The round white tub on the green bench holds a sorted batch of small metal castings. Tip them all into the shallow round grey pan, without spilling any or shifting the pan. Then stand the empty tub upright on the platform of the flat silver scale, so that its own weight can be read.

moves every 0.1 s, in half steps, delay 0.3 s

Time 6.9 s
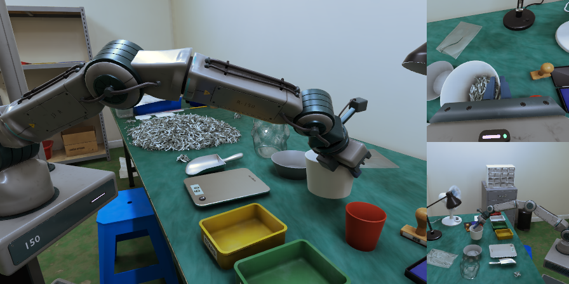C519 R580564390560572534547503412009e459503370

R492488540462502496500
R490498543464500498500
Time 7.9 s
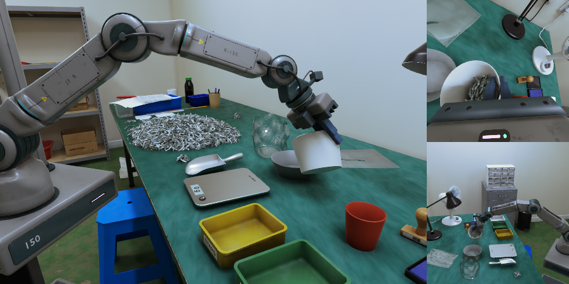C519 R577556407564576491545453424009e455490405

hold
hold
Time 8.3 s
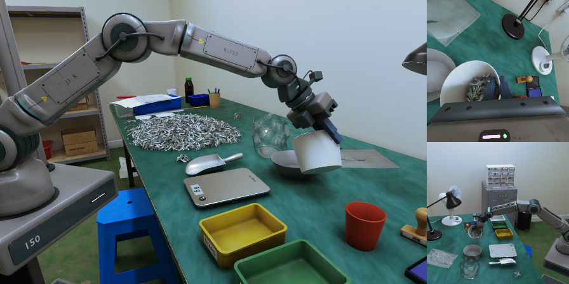C519 R577556407564576491545453424009e455490405

hold
hold
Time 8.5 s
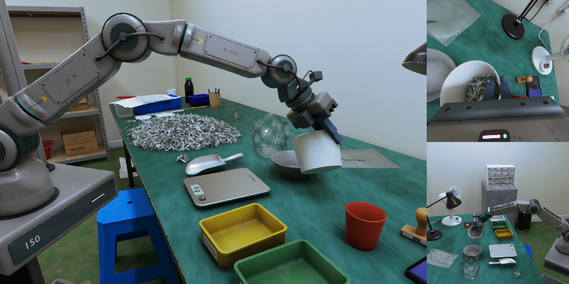C519 R577556407564576491545453424009e455490405

hold
hold
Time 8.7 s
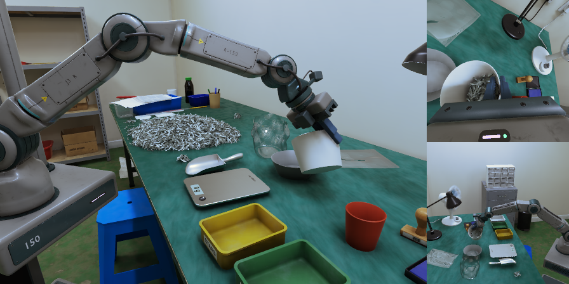C519 R577556407564576491545453424009e455490405

hold
hold
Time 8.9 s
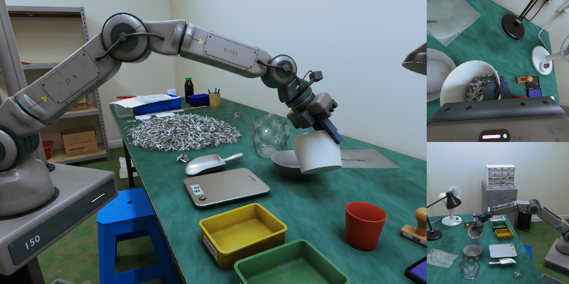C519 R577556407564576491545453424009e455490405

hold
hold
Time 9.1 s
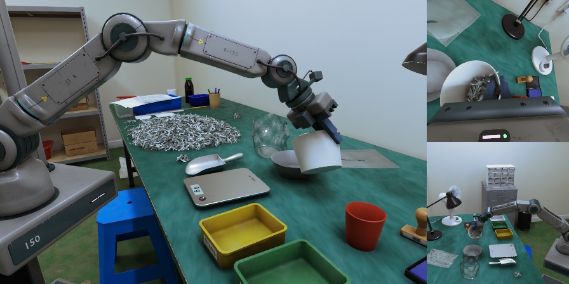C519 R577556407564576491545453424009e455490405

hold
hold
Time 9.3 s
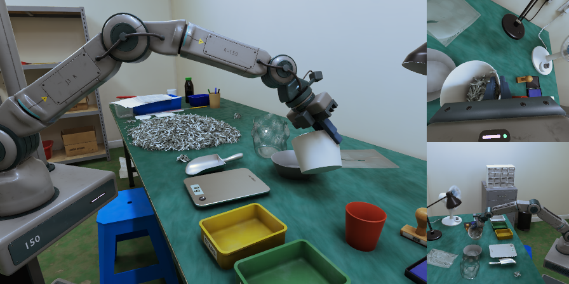C519 R577556407564576491545453424009e455490405

hold
hold
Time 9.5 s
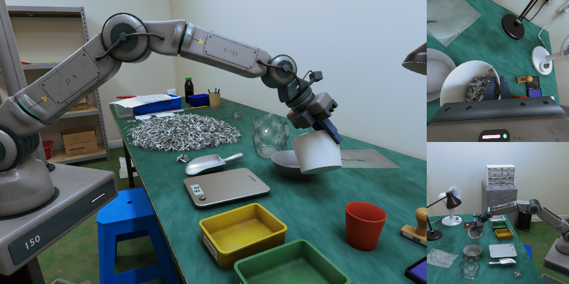C519 R577556407564576491545453424009e455490405

hold
hold
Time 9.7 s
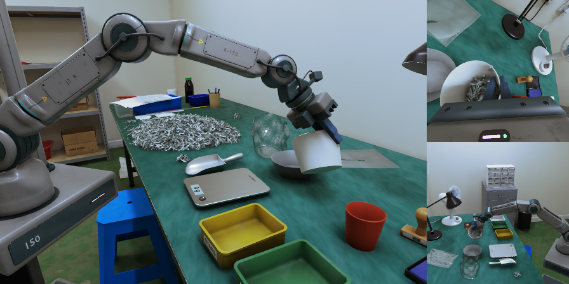C519 R577556407564576491545453424009e455490405

R498496509491498498500
R498494519483496499500
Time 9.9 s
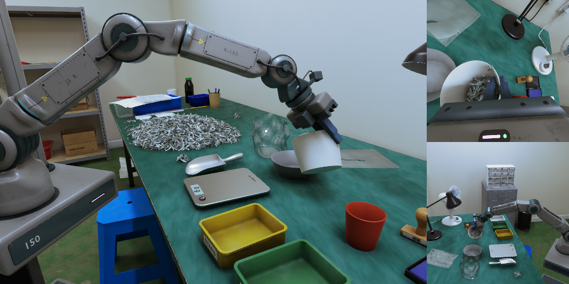C519 R577556407564576491545453424009e455490405

R501492531474494498500
R505492536470490497500
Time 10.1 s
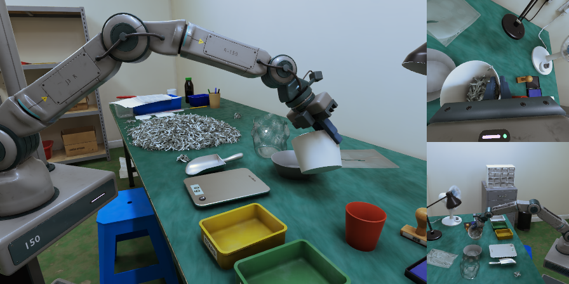C519 R577556407564576489545451425009e455490406

R508494542468484496500
R511496541469480494500
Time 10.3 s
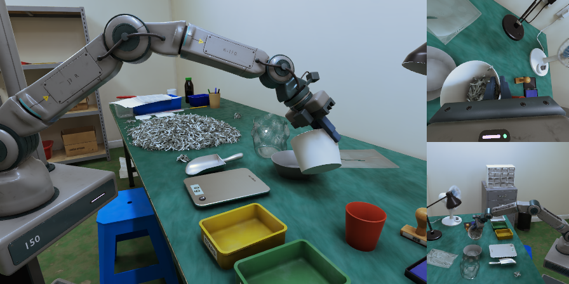C519 R578555410565574484546444431009e454491411

R514498538470476493500
R514502538472474494500
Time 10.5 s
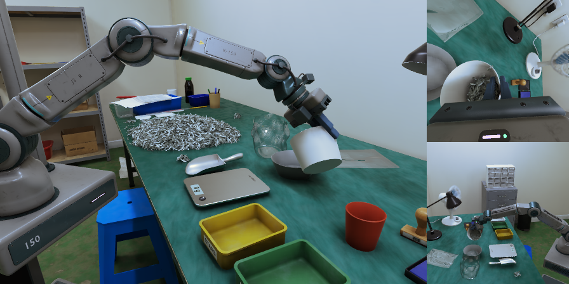C519 R579555416568570478550434444009e454492417

R514504538473474492500
R510504540474474491500
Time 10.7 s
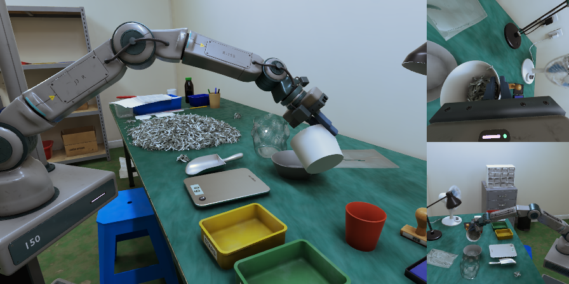C519 R580554419571566478552429453009e454494421

R506500538473474489500
R505496536474474488500
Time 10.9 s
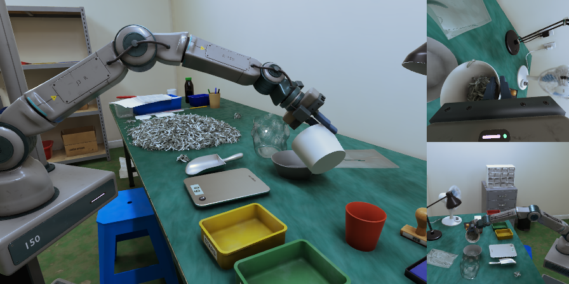C519 R582555423575562478554423465009e454495423

R502496537475474486500
R498496539477472485500
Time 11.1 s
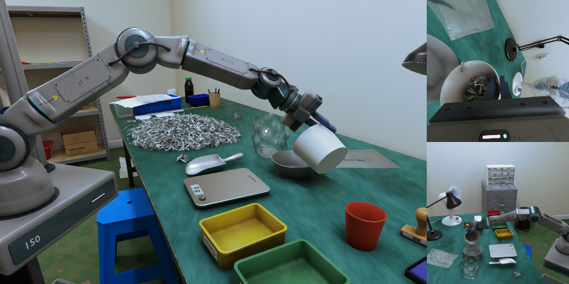C519 R583556427580557480553418478009e453496427

R495494539478472483500
R494496538478474483500
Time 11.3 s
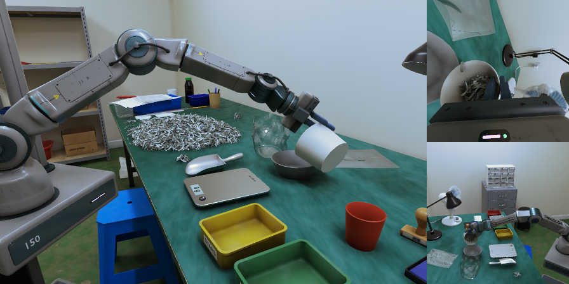C519 R584555431584551483550414491009e451497432

R490496536479474481500
R487494533479474481500
